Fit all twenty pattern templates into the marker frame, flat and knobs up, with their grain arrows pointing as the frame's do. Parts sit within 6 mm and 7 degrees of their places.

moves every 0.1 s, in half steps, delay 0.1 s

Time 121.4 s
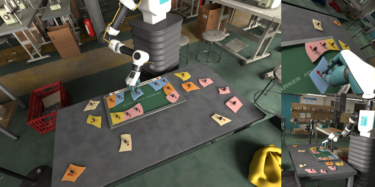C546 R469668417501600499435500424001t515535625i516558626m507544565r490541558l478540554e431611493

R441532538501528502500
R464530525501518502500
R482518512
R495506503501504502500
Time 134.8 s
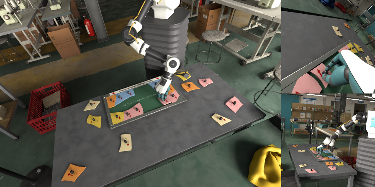C546 R516675400500600500431500428001t515535625i516558626m506544566r490541559l479540553e473599466

R506496498
R507496500
hold
R501496502
hold
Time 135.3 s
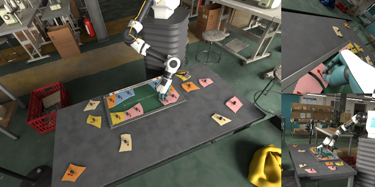C546 R516674400500600500431500428001t515535625i516558626m506544566r490541559l479540553e473599467

hold
R501500504495500503500t500508498m500500499r500501499l500501500
R500504507493500507500
R502510506
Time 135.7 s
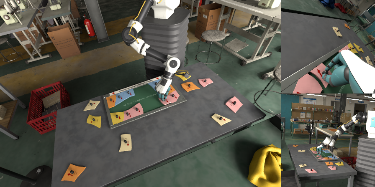C546 R516675400499600499431499428001t515535625i516558626m506544566r490542558l479540553e473600467

R505512504
R506510501
R507504500
R509500499
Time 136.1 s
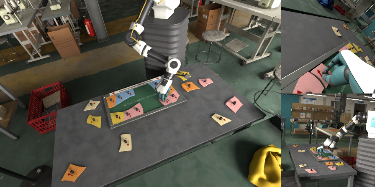C546 R516677401497600497431496428001t515535625i516558626m506544566r490542558l478541553e476606471

R510500500
R507500500
hold
hold
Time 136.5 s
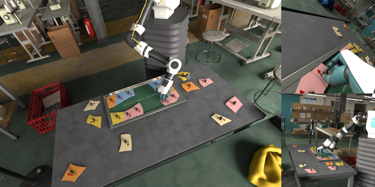C546 R517678400497600497431495428001t514535625i516558626m506544566r490542558l478541553e477607472

Rt501504499i501495499
R503498501t500501500i500500501
Rt500498500i500502500
R503496501t500496500i499504499
R503490501t501490500i499511499m500500502r500500502l500500501
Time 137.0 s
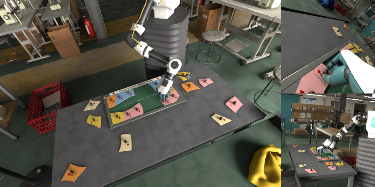C546 R518677400497600497431496428003t514534625i515560628m506544565r490542558l478541553e477607472

R503482501t501487499i500514497m500499505l500500503
R501472502t501492499i500509498m500499505r500497504l501498505
R504464502i500502499m500500505r500498504
R521460498500492500500m500500504
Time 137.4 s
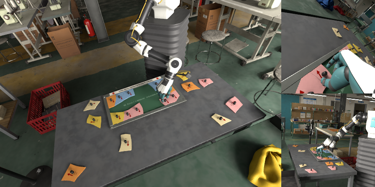C546 R518675400497600497431495428020t515523624i515572625m506543570r490541560l478540556e476604470

R543462495500480500500t500501500m500500502r500500502l500500502
R571474491500466500500m500500502r500500502
R596488485500454500500r500500502
R620496481502442499500r500500502
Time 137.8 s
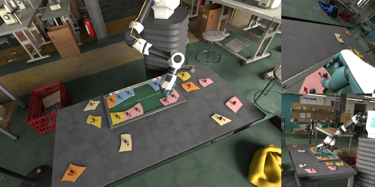C546 R525668399498600496441495419019t515523624i515571625m506543573r490540564l479539559e476603467

R634498479503434501500
R641498479500430500500
R642498478500430500500
R641498479502430499500
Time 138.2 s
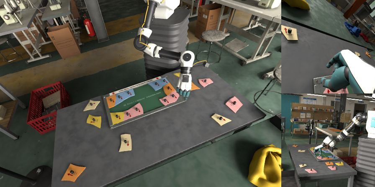C546 R551668395499600497481497402019t515523624i515571625m506543574r490540566l479539559e493617472

R642498478502430499500
R642498478502430499500
R641496479502430499500
R639496481501430497500
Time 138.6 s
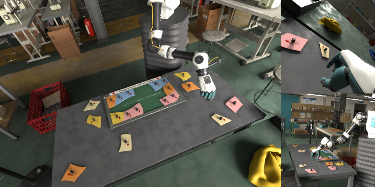C546 R580668391500600499530499405019t515523624i515571625m506543574r490540566l479539559e515622471

R636498480499432498500
R622508480500440500500
R599518486500452500500
R569526492500466500500
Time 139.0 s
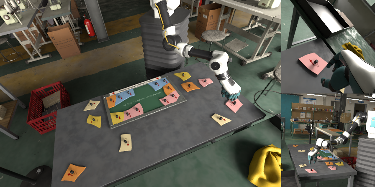C546 R607669386500600500570500428019t515523624i515571625m506543574r490540566l479539559e540616466

R543528495499478498500
R519516499499488498500
hold
R498496504
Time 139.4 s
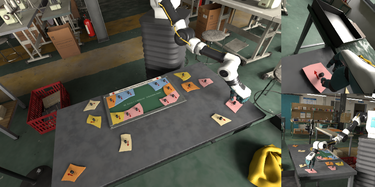C546 R618674385500600500582500442019t515523624i515571625m506543574r490540566l479539559e554607462

hold
hold
hold
hold
R497496507
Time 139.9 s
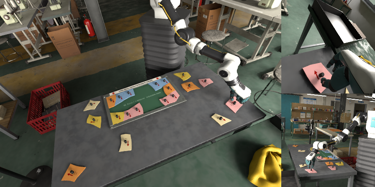C546 R618675385500600500582500443019t515523624i515571625m506543574r490540566l479539559e554607462

R496496508
hold
hold
hold
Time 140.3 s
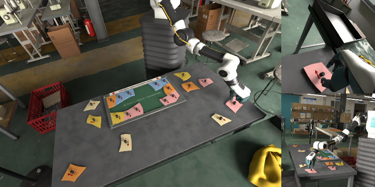C546 R617675385500600500582500443019t515523624i515571625m506543574r490540566l479539559e553608463

R499506503t500504500i500496500
R498516504502500499500
R499520506t500504500i500496500
R499516503t500504500i500496500
R499508503i500496500
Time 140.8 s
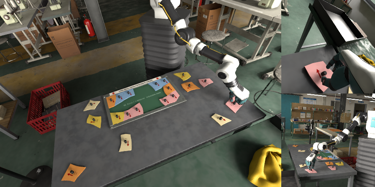C546 R617678385500600501582500443013t515527624i515567625m506543574r490540566l479539559e555607462

Rt500503500i500495500
Rt499503500i500495500
Rt499503500i500495500
Rt500504500i501495500
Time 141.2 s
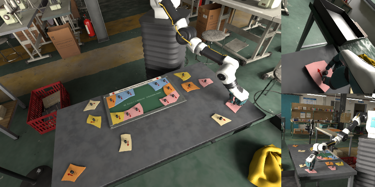C546 R617680385500600501582500443007t515531624i515562625m506543574r490540566l479539559e556605462

Rt500504500i501495500
Rt500504500i500495500
R501494504t500503499i500496499
R501482504t501505498i501495497m500500497r500500497l500500498
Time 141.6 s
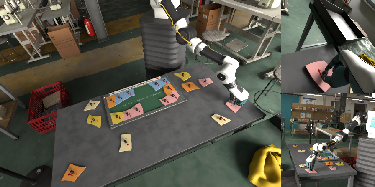C546 R617679385500600500582500443002t515533625i516558626m506543574r490540566l479539559e556605462

R499468503t501507498i501493498
R497452502t501508498i501492498m500500497r500500497l501500497
R498446504m500500497r500500497
R498452504m500500497r500500497l501500498
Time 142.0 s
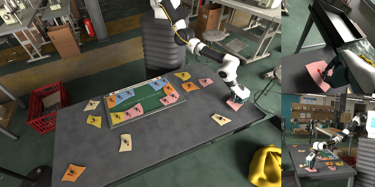C546 R618674385500600500582500443001t515534624i516558626m506544571r490540563l479539557e553608462

R499464503m500500497l500500498
Rm500500497r500501498l500500498
R499490503m500500497l500501498
hold
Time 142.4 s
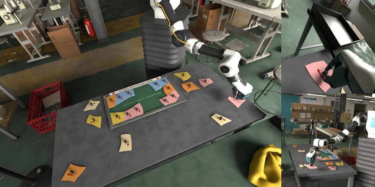C546 R617668385500600500582500443002t515534624i516557626m507544568r491540560l479539555e550609462

Rr499501499
R499496503
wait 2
B498498496
B492492485
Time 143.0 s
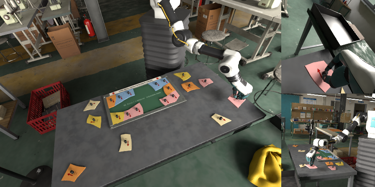C546 R617668385500600501582500443002t515534624i516557626m507544566r490541559l479540553e550609462

B484485470
B478480459
B475478454
B477479456
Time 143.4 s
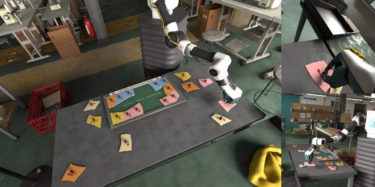C546 R597668378500600500577500437002t515534624i516557626m507544566r490541559l479540553e535609460

B483483466
B491491482
hold
hold
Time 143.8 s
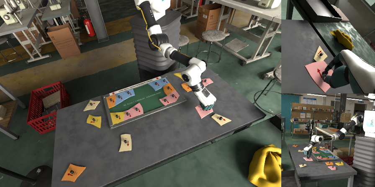C546 R568667372501600500571499429002t515534624i516557626m507544566r490541559l479540553e517609459

hold
hold
hold
hold
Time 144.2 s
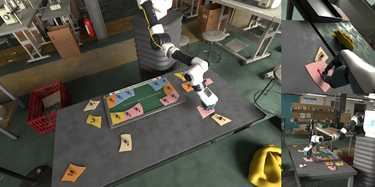C546 R570668372500600500571500429002t515534624i516557626m507544566r490541559l479540553e517609459

hold
hold
hold
hold
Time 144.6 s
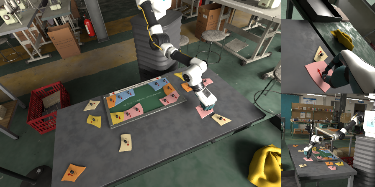C546 R569668372500600500571500429002t515534624i516557626m507544566r490541559l479540553e517609459

R483496514500508500500
R463496527500518500500
R439496549500528500500
R423494562500538500500
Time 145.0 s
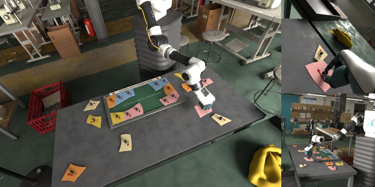C546 R566668374500600501566500425002t515534624i516557626m507544566r490541559l479540553e512613462

R405496577500548500500
R395496584500554500500
R390498587500556500500
R387498586501558502500
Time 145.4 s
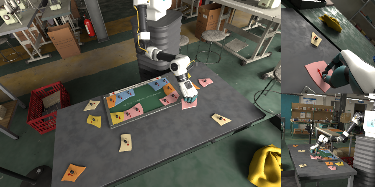C546 R548667388501600500540500408002t515534624i516557626m507544566r490541559l479540553e490623475

R389498585501556502500
R390498587501556502500
R390498587501558502500
R387498586501558502500
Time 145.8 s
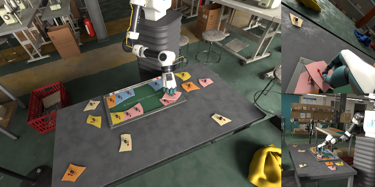C546 R525667405501600499501499400002t515534624i516557626m507544566r490541559l479540553e467623488

R387498586501558502500
R390502584501556502500
R405512574501550502500
R422526560501542502500
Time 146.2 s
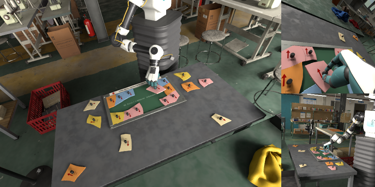C546 R502667423501600499462500408002t515534624i516557626m507544566r490541559l479540553e447614496

R444532543502530503500
R464530529502520503500
R483520514501510502500
R496508505
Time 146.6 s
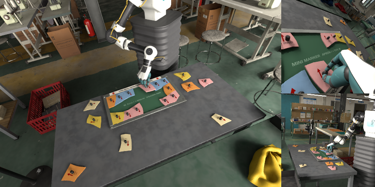C546 R489673432500600499442500419002t515534624i516557626m507544566r490541559l479540553e441611502

hold
hold
hold
hold
R505498497
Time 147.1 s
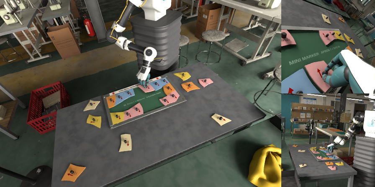C546 R488675433500600500440500420002t515534624i516557626m507544566r490541559l479540553e441611503

hold
hold
hold
R502500503497500502500
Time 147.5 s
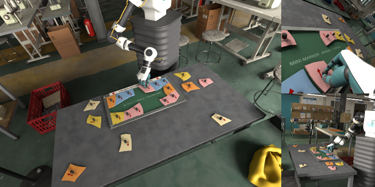C546 R488675433500600500440500420002t515534624i516557626m507544566r490541559l479540553e441611503

R503502505495500503500
R505508504495500503500
R504512502
R505510504
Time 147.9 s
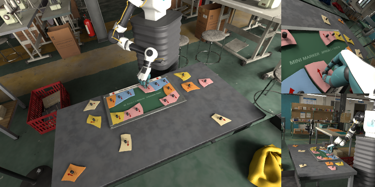C546 R488676433498600497441496420002t515534624i516557626m507544566r490541559l479540553e443613506

R505504504
R505500504
R503500505
hold
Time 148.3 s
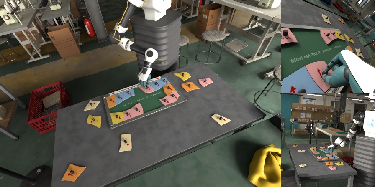C546 R489678434498600497441496420002t515534624i516557626m507544566r490541559l479540553e445615508

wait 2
R503498501t500506499i501494498
R503496501t500502500i500498500
Rt500499500i500501500
R503496501t500497500i500503500
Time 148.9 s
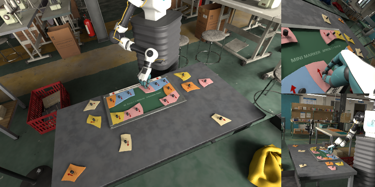C546 R489677434498600497441496420002t515533625i516558626m507544566r490541559l479540553e445615508

R503492501t500495499i499505499
R503484501t500488500i499514499m500499503r500500502l500500502
R503472501t500492500i499511500m500500505
R506464501i500507500
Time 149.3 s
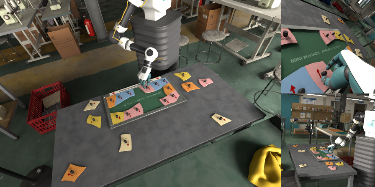C546 R489676434498600497441496420015t515525624i515567625m507543567r490541560l478540554e444614508

R519460497500490500500m500501504r500500502l500500502
R539462493500478500500
R563474489503464501500m500500502r500500502
R586488488503450501500m499500502r500500502l500500502
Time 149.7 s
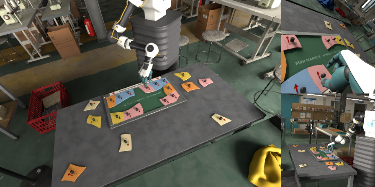C546 R494668433499600497449496414019t515523624i515571626m507544572r490541562l478540557e442612505

R606498486502438499500r500500502
R619498487502430499500m500500502r500500502
R625498488502426499500m500500501r500500502l501499501
R626498490500424500500
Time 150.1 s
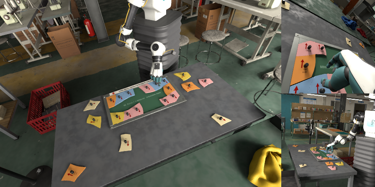C546 R515668431500600498491498400019t515523624i515571626m506543574r490541565l478540558e454622508

R625498492500424500500r500499501
R626498497502424499500l500499501
R624498501502424499500
R619500501502426499500
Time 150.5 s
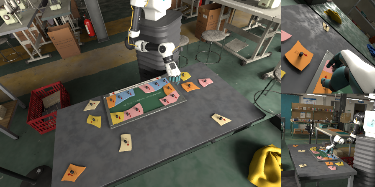C546 R540668429500600499543499410019t515523624i515571626m506543574r490540566l478539560e471629508

R604510504502434499500
R585520505502446499500
R558530507502462499500
R537530504502476499500
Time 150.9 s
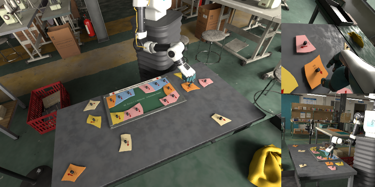C546 R560671430500600500577500436019t515523624i515571626m506543574r490540566l478539560e486632503

R518520505502488499500
hold
hold
hold
hold
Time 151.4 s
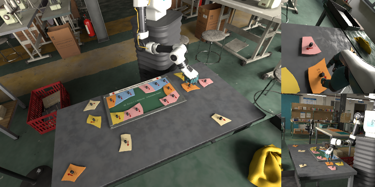C546 R563674430500600501582500442019t515523624i515571626m506543574r490540566l478539560e490633502

hold
R498498501
hold
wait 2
R501508504498500501500t500505500i500494500
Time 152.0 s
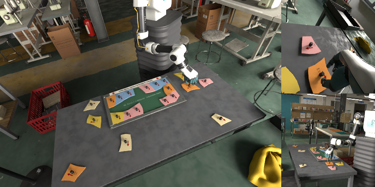C546 R563674430500600501581500442019t515523624i515571626m506543574r490540566l478539560e489633502

R501518504
R501524504t500505500i500494500
R501520502t500505500i500494500
R499512503t500505500i500494500
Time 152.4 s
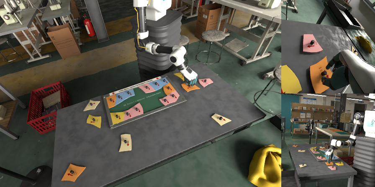C546 R562678431500600500581500442011t515528624i515565626m506543574r490540566l478539560e490633503

R501502502t500504500i500494500
Rt500505500i501494500
Rt500505500i501494500
Rt500503500i500496500
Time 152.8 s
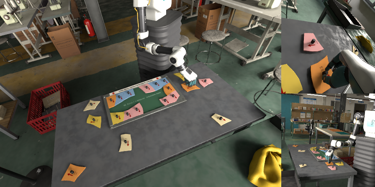C546 R562679431500600500581500442003t515533625i516559626m506544574r490540566l478539560e490633504

Rt501504499i501494498m500500499l501501499
Rt501507498i501492497m500500497r500500497l501500497
R501496502t501507497l501500497
R501484502t500510497i501491497m500500497r500500497l501500497
R498470501500498500500m500500497r500500497l501500497
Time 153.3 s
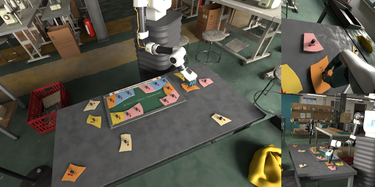C546 R562679431500600500581500442002t515533625i516557626m506544572r490540563l479539557e490633504

R489460498500490500500m500500497
R477456494500478500500t501509498m500500497r500500497l500501498
R459456489500464500500
R444460485500452500500m500500497r500501498l500501499
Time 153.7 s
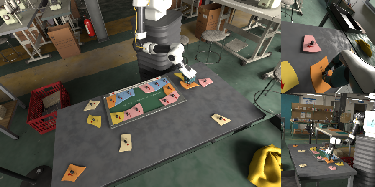C546 R559672430500600500587500451002t515534625i516557626m506544568r490540560l479540554e485632500

R429476485500438500500
R421488483500430500500
R417496481503428501500
R416496480503428501500r500501499l500501499
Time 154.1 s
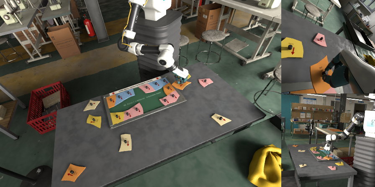C546 R544668426499600499600501493002t515534625i516557626m506544566r490540559l479540554e463618481

R416496480502428499500
R415496478500426500500
R418494478502426499500
R421496479502428499500
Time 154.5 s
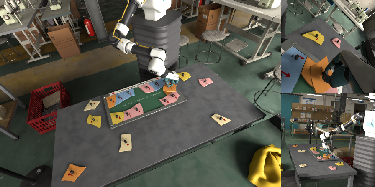C546 R527668422499600499590501543002t515534625i516557626m506544566r490541558l479541553e453601466

R429510481500438500500
R439524486501448502500
R458530492501462502500
R472528495501476502500
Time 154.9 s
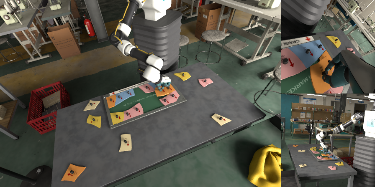C546 R514670418500600499568500573002t515534625i516557626m506544566r490541558l479541553e457600461

R487518499501488502500
hold
hold
hold
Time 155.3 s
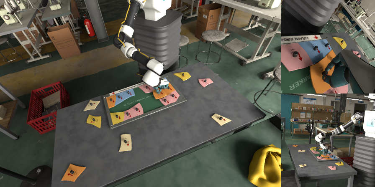C546 R511674417500600500559500581002t515534625i516557626m506544566r490541558l479541553e462604462

R499498503496502493500
R499500503490504485500
R498502504490502485500
R498502504495502489500
